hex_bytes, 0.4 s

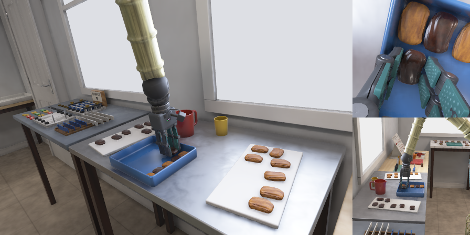R -68 355 727, 6 100 7, -67 9 -73, 36. Base. Camera 391, -4 32 95, 99 12 0

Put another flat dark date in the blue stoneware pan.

80680D8627F5800800A54800800800
